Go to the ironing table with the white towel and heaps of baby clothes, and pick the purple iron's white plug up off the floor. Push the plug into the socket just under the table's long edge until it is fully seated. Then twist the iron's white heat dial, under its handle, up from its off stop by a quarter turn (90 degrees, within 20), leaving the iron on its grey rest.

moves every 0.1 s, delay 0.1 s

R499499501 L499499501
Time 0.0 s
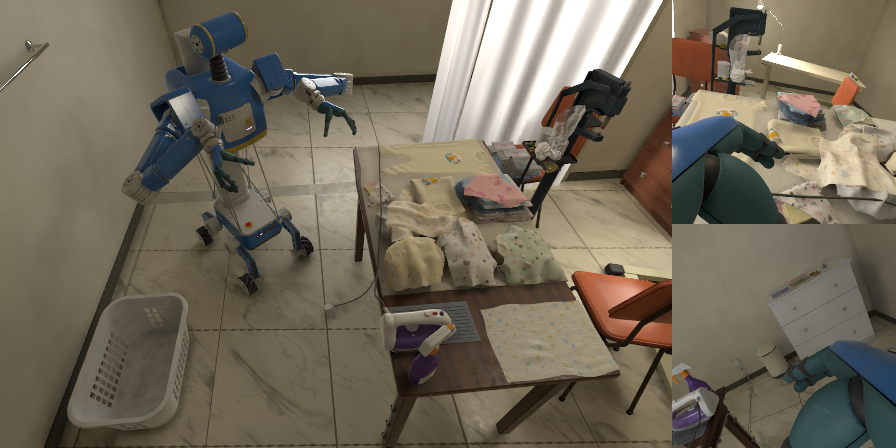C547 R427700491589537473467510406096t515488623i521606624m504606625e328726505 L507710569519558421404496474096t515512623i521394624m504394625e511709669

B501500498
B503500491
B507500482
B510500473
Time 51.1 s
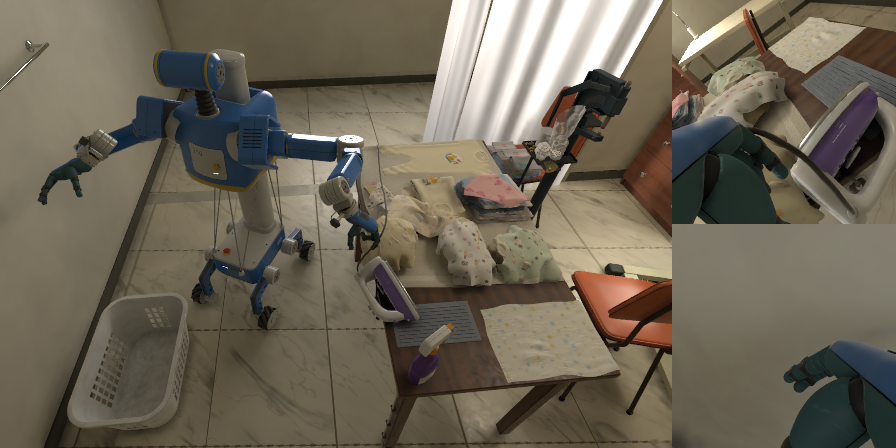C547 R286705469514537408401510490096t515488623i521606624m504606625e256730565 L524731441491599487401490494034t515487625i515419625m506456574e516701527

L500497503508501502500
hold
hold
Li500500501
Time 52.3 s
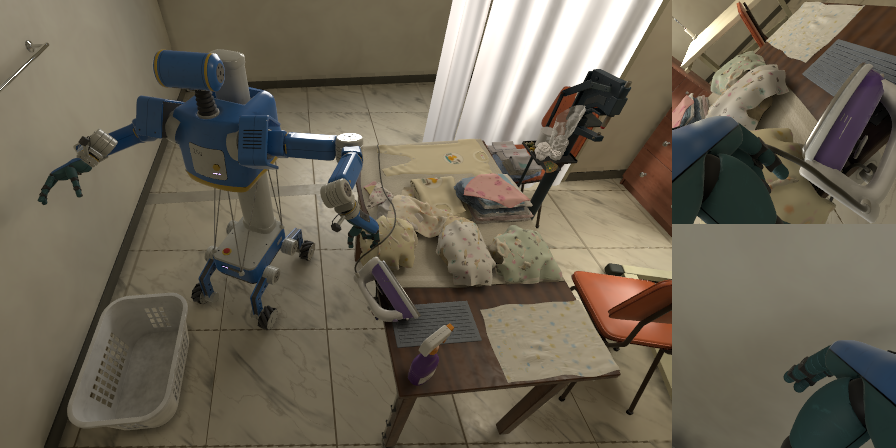C547 R286705469514537408401510490096t515488623i521606624m504606625e256731565 L524730442488599497401488494034t515487625i515419626m506456574e515697523

hold
hold
hold
hold
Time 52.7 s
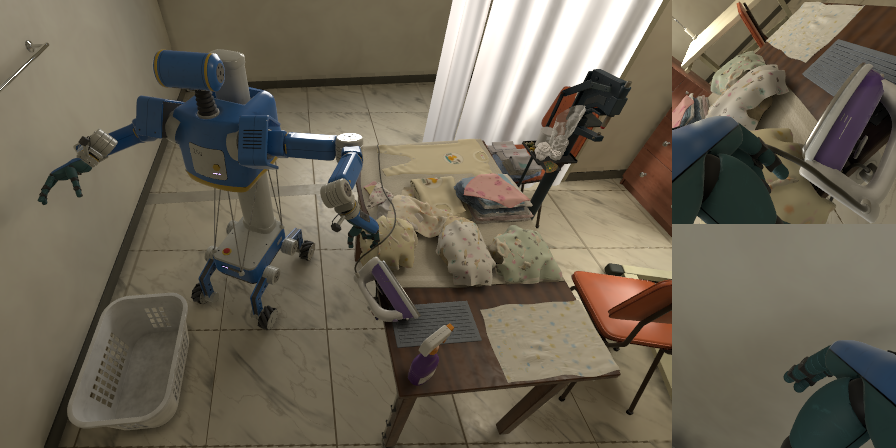C547 R286705469514537408401510490096t515488623i521606624m504606625e256731565 L524730442488599497401488494034t515487625i515419626m506456574e515697523

hold
hold
hold
L496497505498501500500
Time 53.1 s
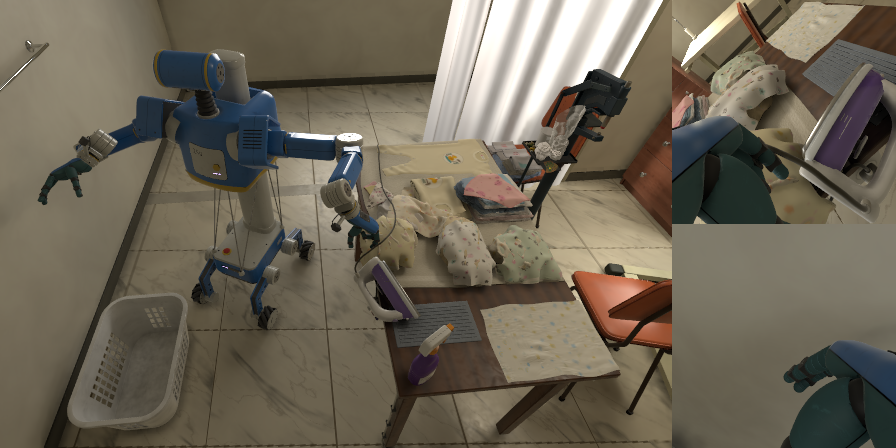C547 R286705469514537408401510490096t515488623i521606624m504606625e256731565 L524730442488599497401488494034t515487625i515419626m506456574e515697523

L492497510495502500500
L488496514493504500500
L485495517492505501500
L480494517491505501500
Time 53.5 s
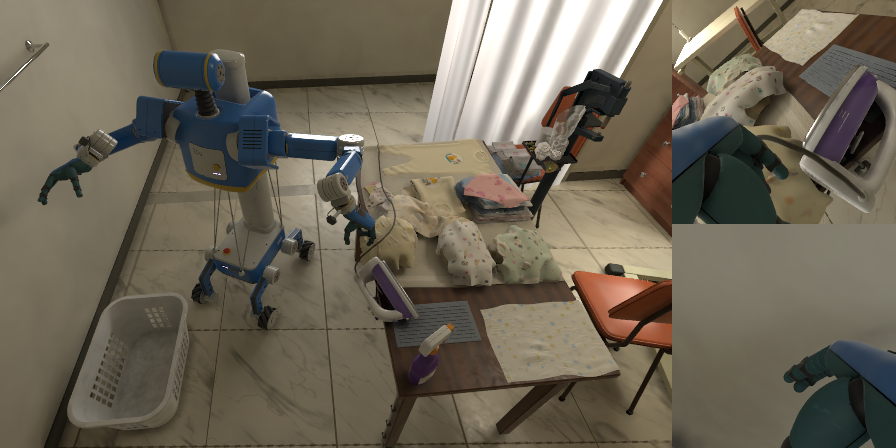C547 R286704469514537408401510490096t515488623i521606624m504606625e256731565 L520730445488599490401488499034t515487625i515419626m506456574e516701528

L475494516491505501500
L469494514490506501500e501516519
L464493513489507502500e500515517
L462493513489507502500e499516513
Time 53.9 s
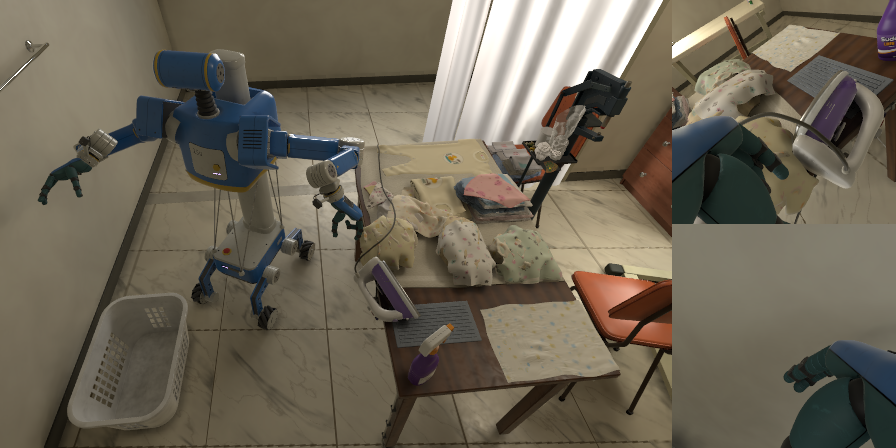C547 R286705469513537408401510490096t515488623i521606624m504606625e256731565 L508727451485596476401487510034t515487625i515419626m506456574e517710538

L464493512490506502500e499517510
L473495509492505501500e499512508
L482496506494503501500e499507505
L491498504
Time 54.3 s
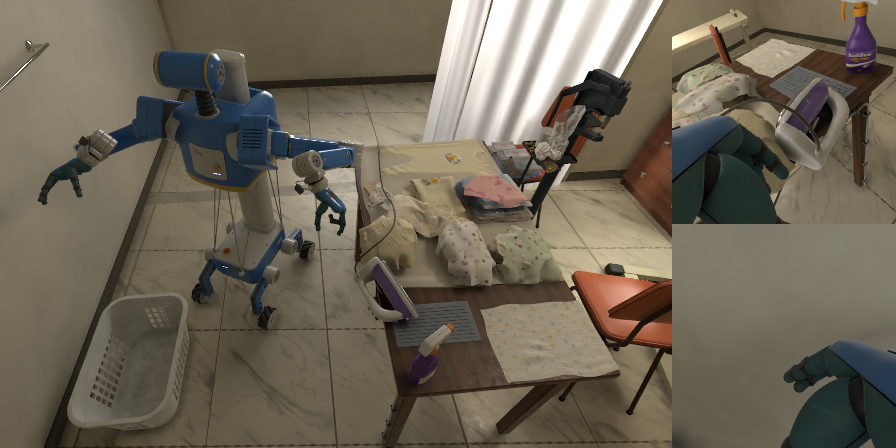C547 R286705469514537408401510490096t515488623i521606624m504606625e256731565 L496726454482592466403488519034t515487625i515419626m506456574e517715541

L497498502
hold
hold
R500497502 L500497501500501500500
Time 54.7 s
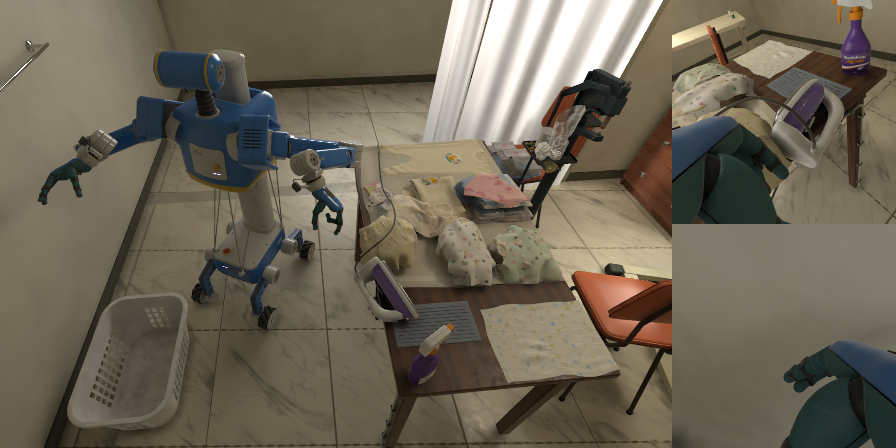C547 R286705469514537408401510490096t515488623i521606624m504606625e256731565 L495726454481592465403487519034t515487625i515419626m506456574e516715541

R500493502e500495501 L500493502e500495501
R500488501e500488501 L500488501e500488501
R500482501e500482501 L499482501e500481500
R500477501e500479499 L499477501e500478499
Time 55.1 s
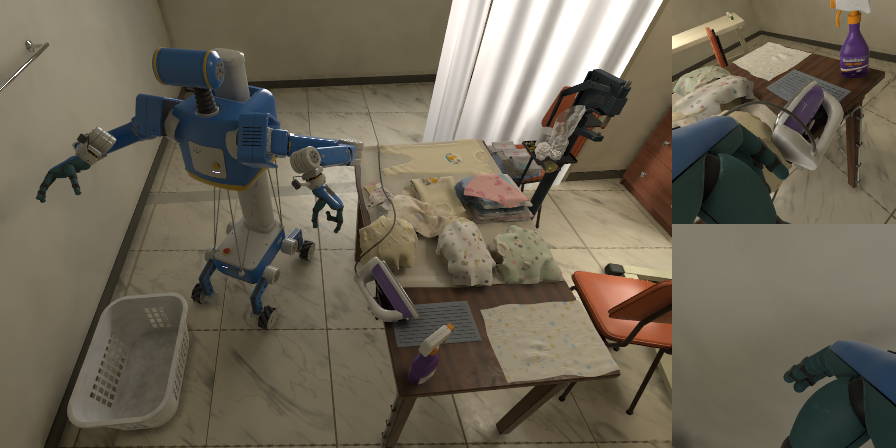C547 R286701469514537408401510490096t515488623i521606624m504606625e256728565 L495722454481592465403487520034t515487625i515419626m506456574e516713541

R499472501e500476497 L500471501e500476498
R499472501e500476498 L500472501e500477498
R500473502e500476499 L500473502e500477498
R500474502e500476499 L500474502e500476499
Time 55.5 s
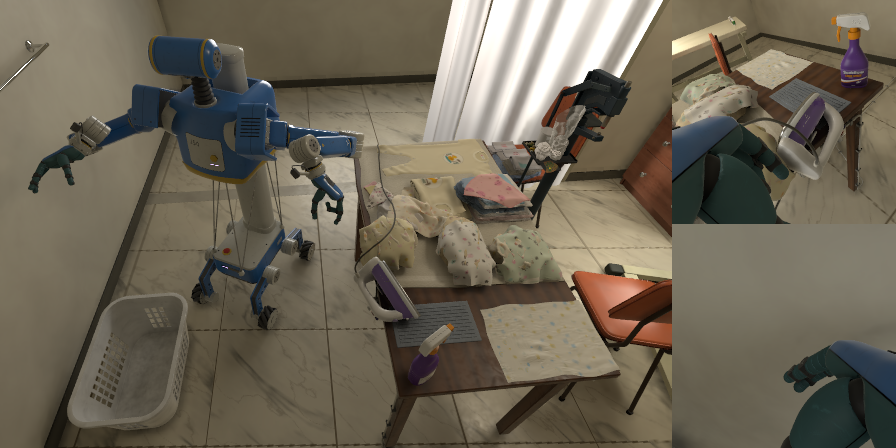C547 R286691469514537408401510490096t515488623i521606624m504606625e256719564 L495712454481592465403487520034t515487625i515419626m506456574e517704541

R500476501e500477500 L500476501e500477500
R499477501e500478501 L499477501e500477500
R500477501e500477501 L499477501e500477500
R500476501e500477500 L500476502e500476500
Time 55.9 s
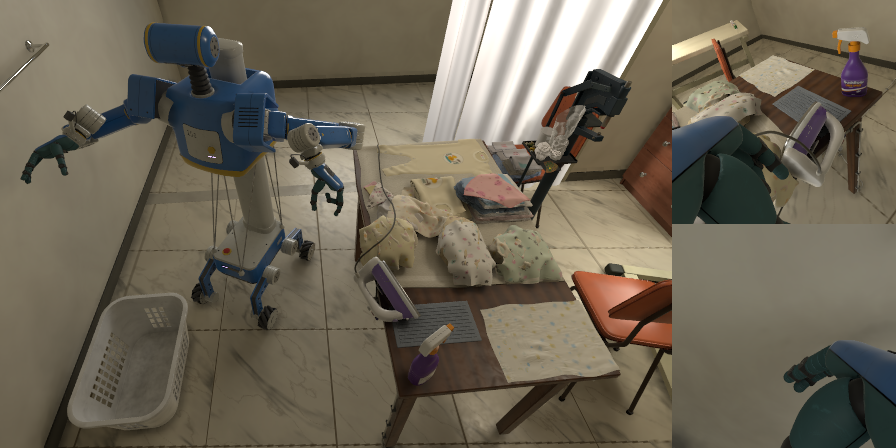C547 R286681469514537408401510490096t515488623i521606624m504606625e256709564 L495702454481592465403487520034t515487625i515419626m506456574e517695541

R500476501e500478500 L500476502e500477500
R500475502e500477500 L500474501e500476499
R499476502e500477501 L500476501e500477499
R499476501e500477500 L500476501e500477499
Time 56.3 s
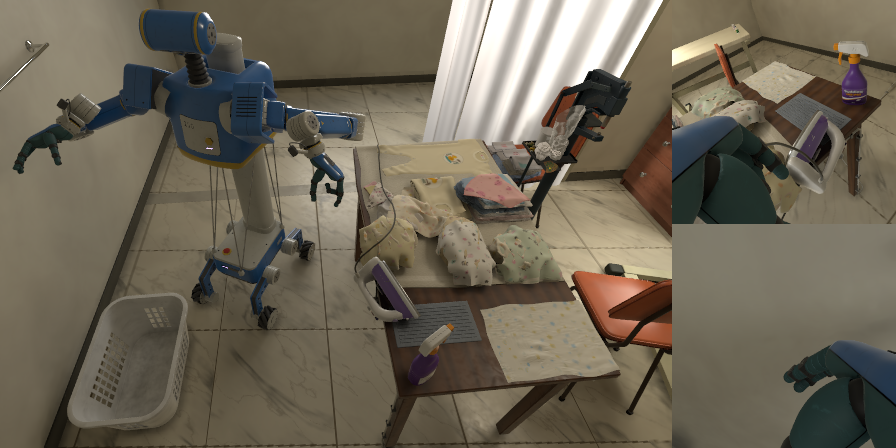C547 R286672470514537408401510490096t515488623i521606624m504606625e256700564 L495693454481592465403487520034t515487625i515419626m506456574e517685541

R500477501e500478500 L499477502e500477500
R500477501e500478500 L499477501e500477500
R500477502e500478500 L500477501e500478500
R499479502e500479501 L500478501e500479500
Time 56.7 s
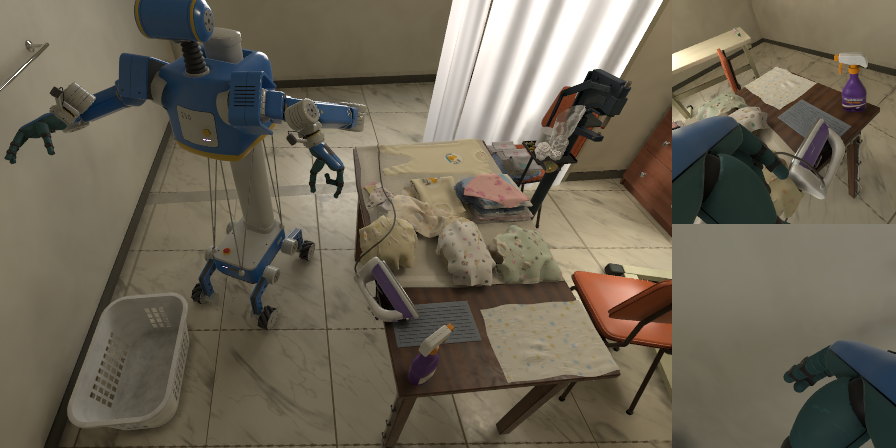C547 R286662469514537408401510490096t515488623i521606624m504606625e256689564 L495683454481592465403487520034t515487625i515419626m506456574e517674541

R500483502e500482503 L500482502e500480501
R500489501e501488504 L499489502e500486502
hold
L500497501
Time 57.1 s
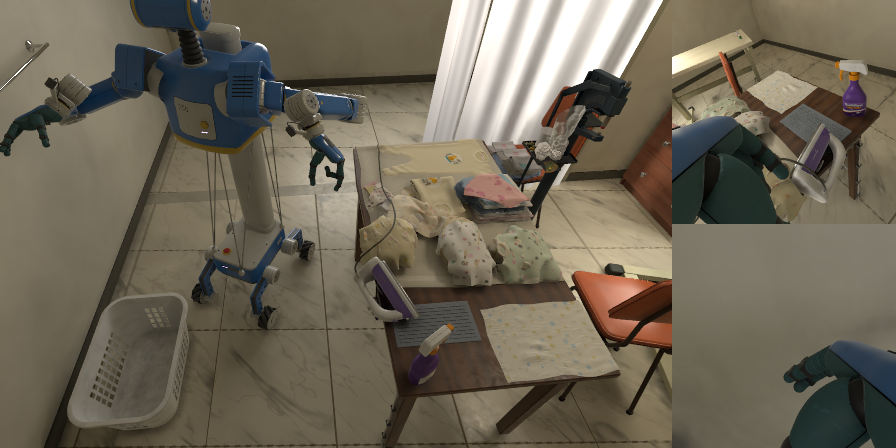C547 R286657469514537408401510490096t515488623i521606624m504606625e256683565 L495678455481592466403487520034t515487625i515419626m506456574e516668541

hold
hold
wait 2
Lt500502500i500498500m500500502
Lt500508501i502491501m499498516
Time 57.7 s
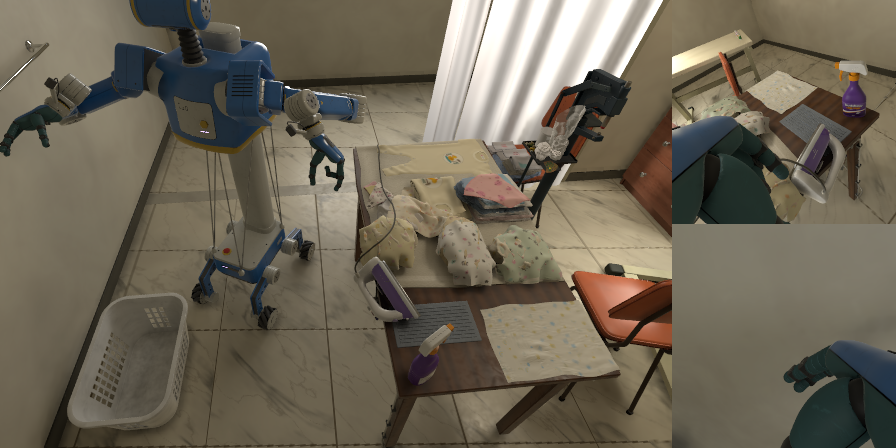C547 R286657469514537408401510490096t515488623i521606624m504606625e256683565 L495678454481592465403487520034t515487625i515419626m506456574e516668542

Lt500517500i504482500m498482537
Lt500521499i505482499m498451546
Lt500517498i504485498m499442533
Lt500510498i503491498m500460513
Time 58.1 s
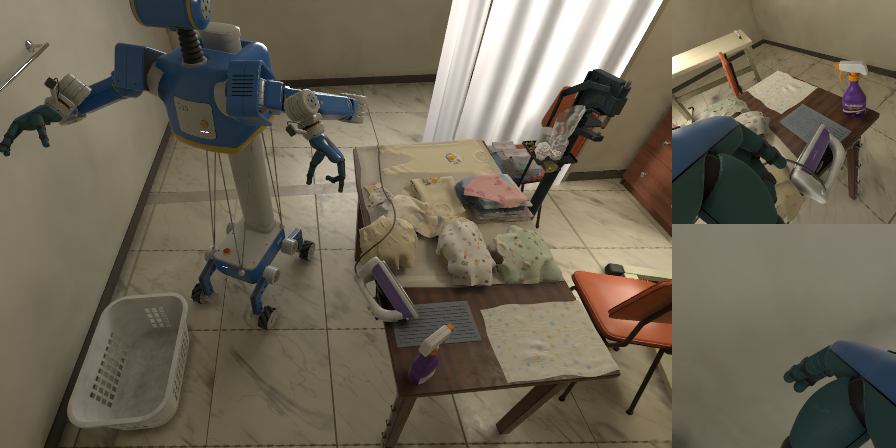C547 R286657469514537408401510490096t515488623i521606624m504606625e256683565 L495678454481592465403487520077t515506625i519401626m504427620e516668542

Lm500479501
Lm500491500
L499499501m500495500
L497504500502502500500
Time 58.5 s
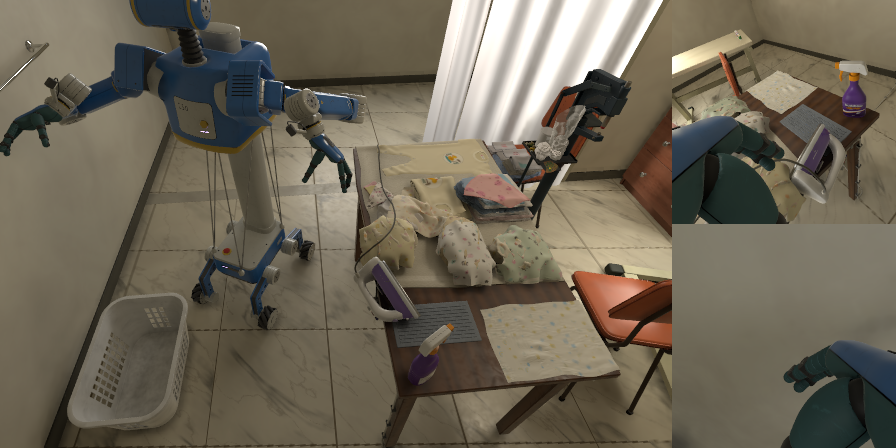C547 R286657469514537408401510490096t515488623i521606624m504606625e256683565 L495678455481592465403487520096t515512623i521394624m504396626e516668542

L493511498504505501500t500499501i500502501m500501500
L489518497506509502500t500496501i500503501
L487522497508511502500t500498501i500501501
L484525496509512502500t500493502i500503501m500502500
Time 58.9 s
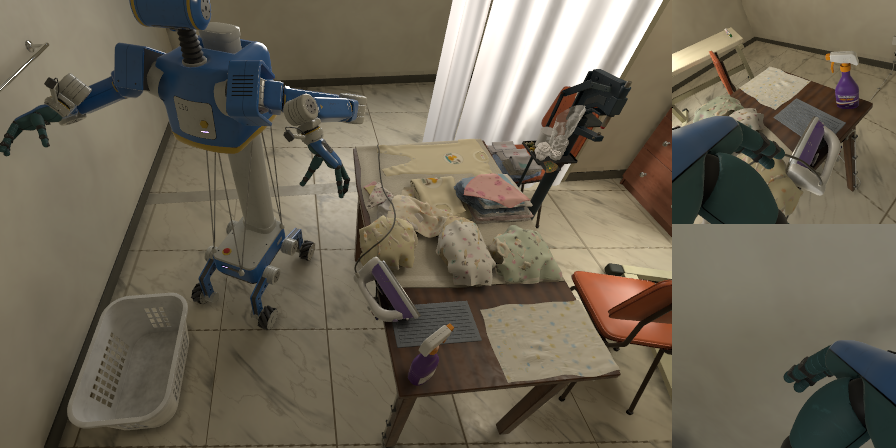C547 R286657469514537408401510490096t515488623i521606624m504606625e256683565 L493683454478593471404485525096t515511623i521396625m504395626e516668541

L482528495510514503500t500498501
L479529495510515503500t500496501m500501500e501493491
L478529495510516503500t500501500i500499500
L476529495510516502500t500498501i499500500m500501500
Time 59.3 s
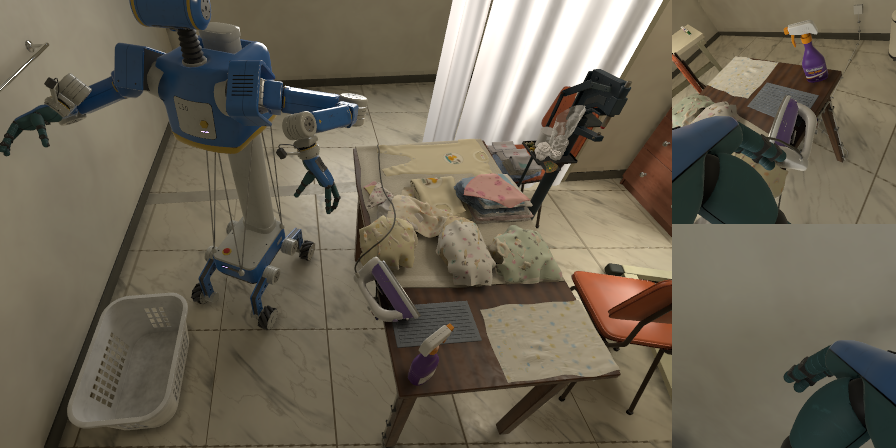C547 R286657469514537408401510490096t515488623i521606624m504606625e256683565 L484696452470595492413476543093t515506625i521399626m504396626e517666536

L475528495509517502500t500485502i499508502m500505500
L474527496508517503500t500499500i500503500m500504500
L473526496508517503500t500501499m500504500
L472524496508517502500i501499499m500503500
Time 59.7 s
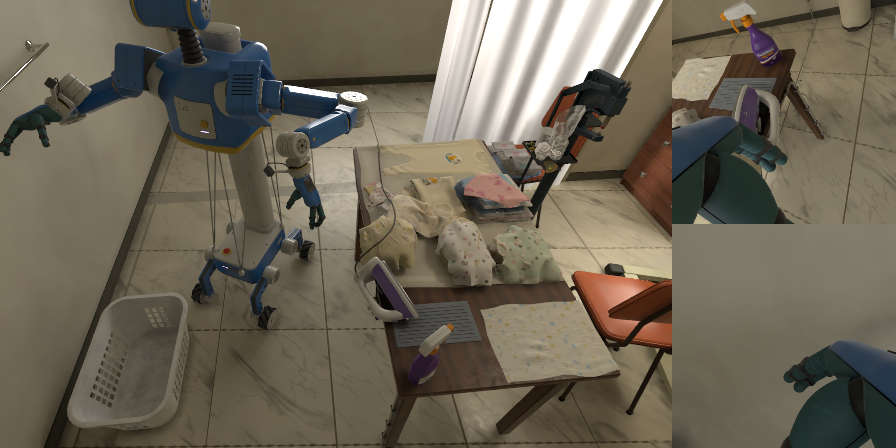C547 R286657469514537408401510490096t515488623i521606624m504606625e256683565 L474708450468594512426467558083t515500626i521404627m504400626e516662528

L471523497508518501500t500495501i500502501m500503500e496481472
L471522498507518502500t500501500i500499500m500501500e494478472
L470521498507518502500t500493501i500504501m500502500e492476470
L470519498506518501500t500505499i500497499m500501500e488473466
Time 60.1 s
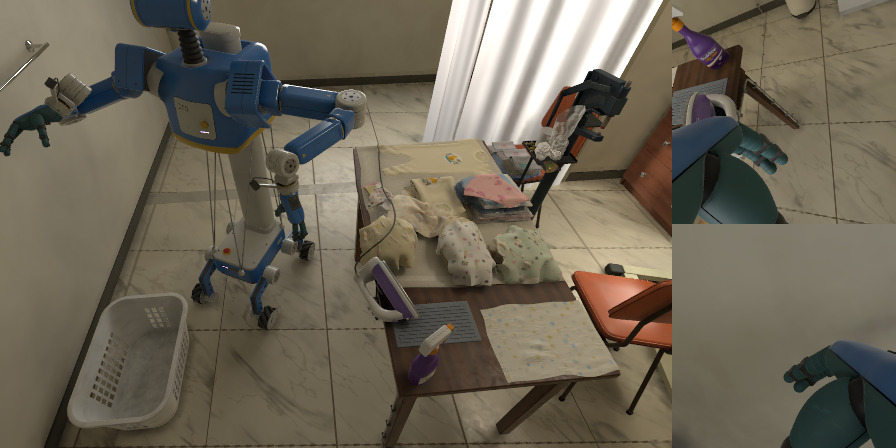C547 R286657469513537408401510490096t515488623i521606624m504606625e256683564 L463717449471591529441459569082t515500626i521403627m504403626e514656519

L470518499505518501500t500501499i500501499m500502500e482461463
L476514500504515501500t500501499m500503500e484470470
L482511500504511501500i500502499e492502479
L484508500503509501500t500497500i500501500e500529488
